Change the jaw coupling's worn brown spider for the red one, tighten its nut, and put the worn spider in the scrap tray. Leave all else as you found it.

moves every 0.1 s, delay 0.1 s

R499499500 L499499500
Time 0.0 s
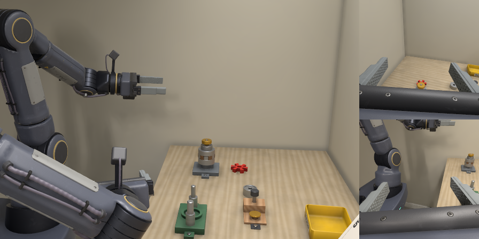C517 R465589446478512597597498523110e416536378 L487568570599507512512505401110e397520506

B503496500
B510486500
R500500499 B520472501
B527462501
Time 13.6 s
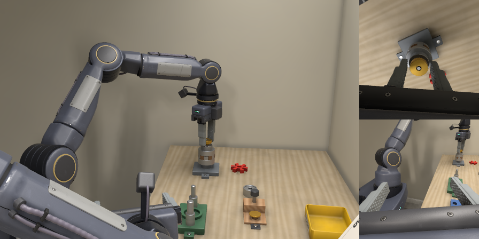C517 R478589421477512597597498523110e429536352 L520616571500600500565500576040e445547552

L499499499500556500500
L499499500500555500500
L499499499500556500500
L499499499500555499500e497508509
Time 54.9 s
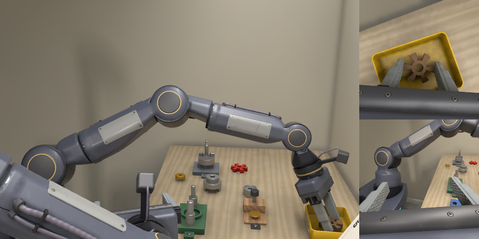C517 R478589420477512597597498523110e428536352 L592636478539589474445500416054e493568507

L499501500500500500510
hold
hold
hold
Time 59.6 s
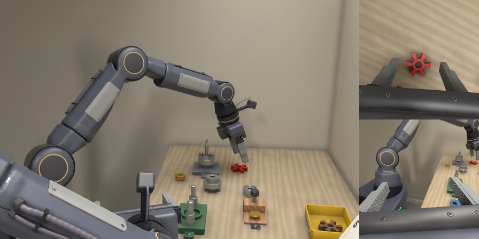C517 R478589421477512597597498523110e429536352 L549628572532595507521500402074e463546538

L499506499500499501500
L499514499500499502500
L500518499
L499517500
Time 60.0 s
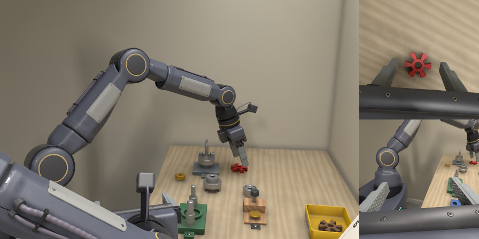C517 R478589420477512597597498523110e429536352 L549632572530595507522500402074e464548538

L498514500
L499509500
L499505500
hold
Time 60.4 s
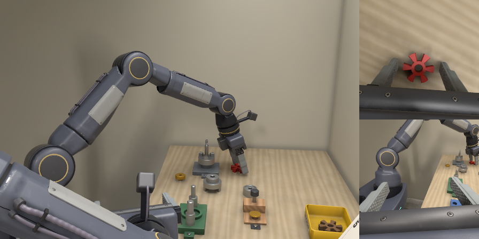C517 R478589421477512597597498523110e429536352 L549638572530595507522500402074e466550538

hold
L499498499500501500475
hold
hold
hold
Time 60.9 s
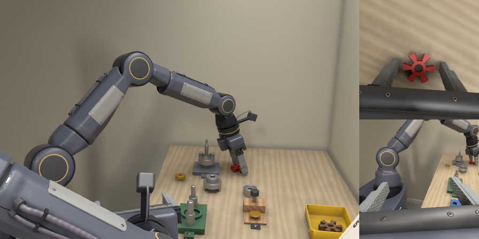C517 R478589421477512597597498523110e429536352 L549638572530595507521500402065e466550539

hold
hold
L499499500500500500494
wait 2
L499499499
hold
L499498499
L499492500
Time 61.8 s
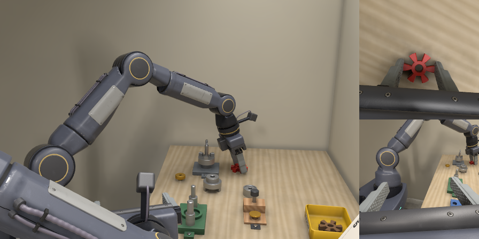C517 R478589421477512597597498523110e429536352 L549638572530595506521500402054e466550539

L498484500
L495472499
L492462499e485486497
L489454500500501500500
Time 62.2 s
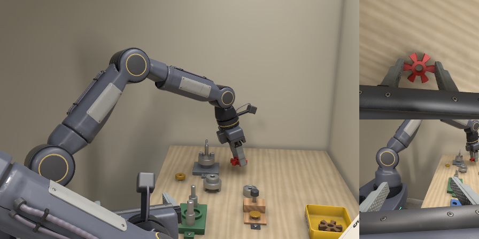C517 R478589421477512597597498523110e429536352 L548630572530595506521500402054e464547537

L485451500500504500500
L478455497500514500500
L469463496500526500500
L463475497500536500500
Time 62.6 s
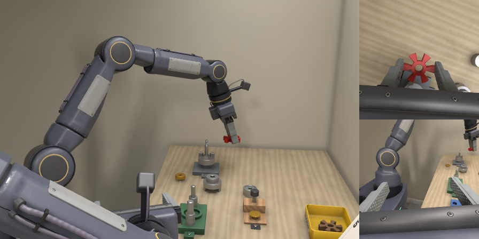C517 R478589420477512597597498523110e429536352 L540611572531595502506501400054e455540536

L461488496499540500500
L465498496499538501500
L471503497500532500500
L482508498500520500500
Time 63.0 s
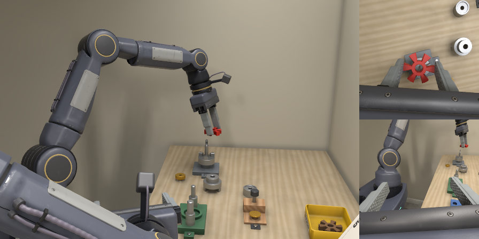C517 R478589421477512597597498523110e429536352 L525606570527595485453500412054e444536538

L490510499500510500500
L497507498
L499502499500501500500
hold
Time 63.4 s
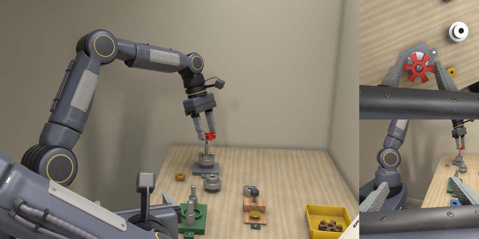C517 R478589421477512597597498523110e429536352 L522610570525595482441500419054e443536539

hold
hold
L498506500
L498513500
L499518500
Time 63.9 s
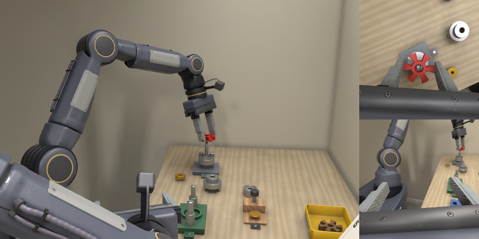C517 R478589420477512597597498523110e429536352 L521612570525595482441500419054e443536539

L499520500
L499519500
L499516500
L499512500e501504505
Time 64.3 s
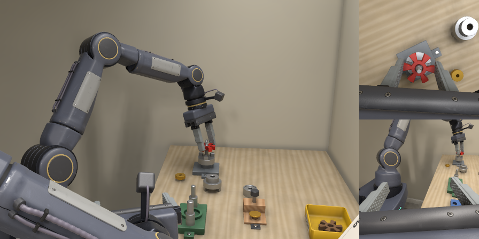C517 R478589421477512597597498523110e429536352 L522620570525595481441500419054e444538541

L498508499e500503505
L499506499
L499506499
L499506499
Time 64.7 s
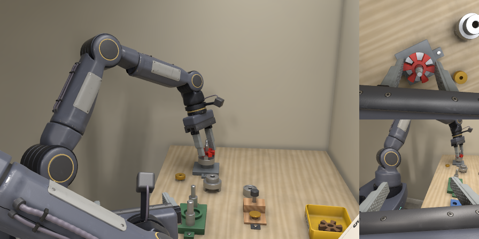C517 R478589421477512597597498523110e429536352 L521624570525595482441500419054e445539542

L499505500
hold
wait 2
L499499499500500500514
hold
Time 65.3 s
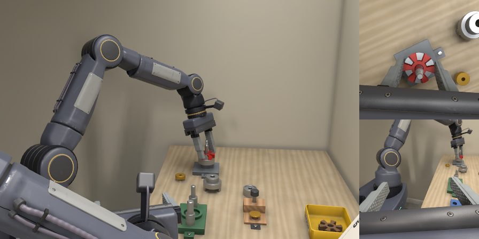C517 R478589421477512597597498523110e429536352 L521626570525595482441500419054e445540543

hold
hold
hold
hold
L499495500
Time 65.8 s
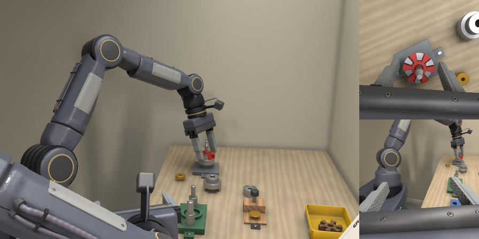C517 R478589421477512597597498523110e429536352 L521626570525595482441500419068e445540543

L499488500
L499477499
L499467499
L499463495500498500506
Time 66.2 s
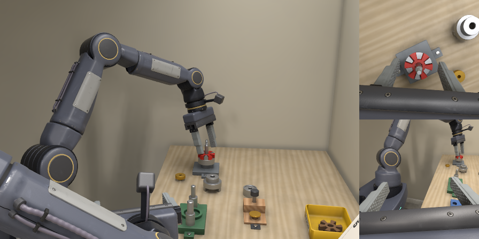C517 R478589421477512597597498523110e429536352 L522620570525595482441500419068e444538542

L500464486499495499500
L501474473499491498500
L502487460498487497500
L503497453498485496500
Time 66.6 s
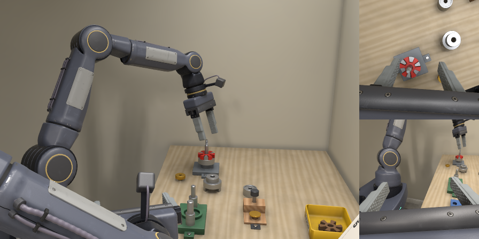C517 R478589421477512597597498523110e429536352 L522607562529594483449500414073e440533536

L503501451498484496500
L502508454498485496500
L501519461499487496500
L501527474499490497500
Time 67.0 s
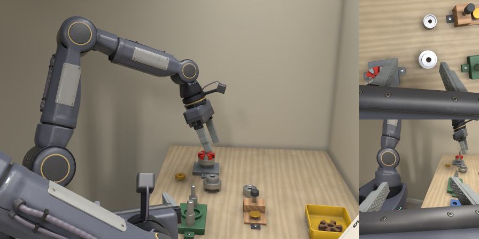C517 R478589420477512597597498523110e429536352 L524610542537592488470500405074e432527529

L500530486
L499527495
L499520498500500500500
L499511500
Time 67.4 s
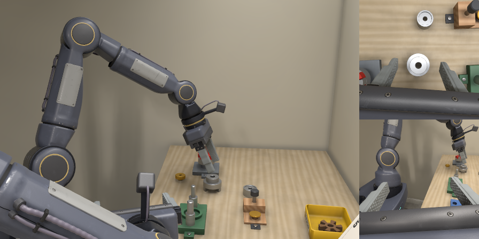C517 R478589420477512597597498523110e429536352 L524622536540591490476500403074e434528529

L499504500
hold
hold
L499504500
L499511499
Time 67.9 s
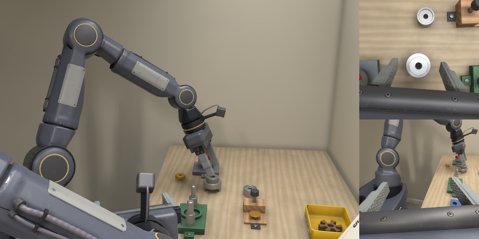C517 R478589420477512597597498523110e429536352 L524624536540591490477500403074e435528529

L499516500
L499517500
L499516500e507506508
L499512500
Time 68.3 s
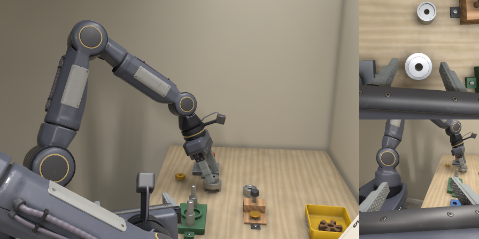C517 R478589420477512597597498523110e429536352 L524630536540591490476500403074e439530531

L499509500
L499506499
L499503500
hold
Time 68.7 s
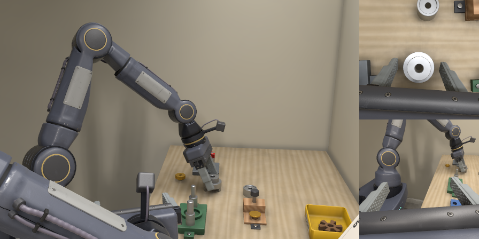C517 R478589420477512597597498523110e429536352 L524635536540591490477500403074e440532533

hold
L499499499500500500460
L499499499500500500460
L499499500500500500460
hold
